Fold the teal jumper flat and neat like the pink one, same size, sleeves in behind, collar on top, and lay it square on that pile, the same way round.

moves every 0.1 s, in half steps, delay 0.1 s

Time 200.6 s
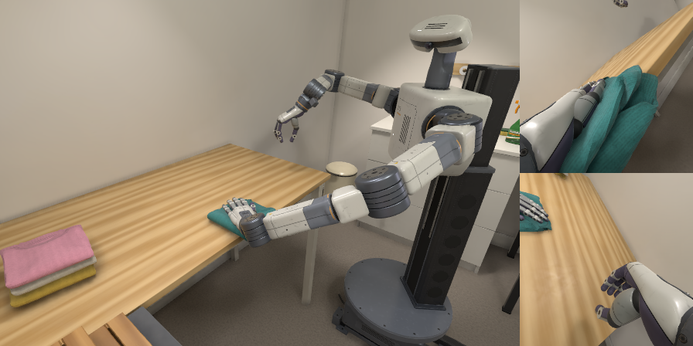C525 R530592542500600500400500500027t515526624i521567625m504568626r488568622l473570609e590544619 L489642455485588545528547416029t552395574i527356597m504347602r482355597l460378586e570574395

Ll500501499
Ll500501499
Ll500500498
Ll499497493
Ll499495491
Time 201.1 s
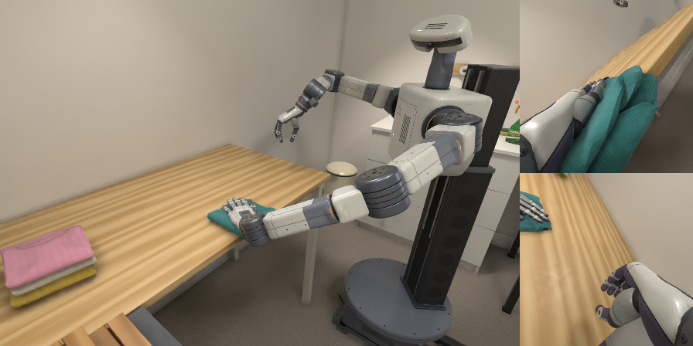C525 R530592542500600500400500500027t515526624i521567625m504568626r488568622l473570609e590544619 L489642455485588545528547416029t552395574i527356597m504347602r482355597l460378587e570574395

Ll499496491
Ll500498496
Ll500498500
Ll501502506
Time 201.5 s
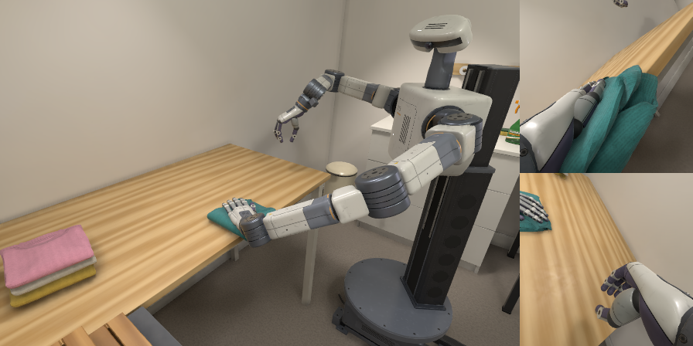C525 R530592542500600500400500500027t515526624i521567625m504568626r488568622l473570609e590544619 L489642455485588545528547416029t552395574i527356597m504347602r482355597l459374579e570574395

hold
hold
Ll500502502
L499502498
R500498500499498503500 L499490498
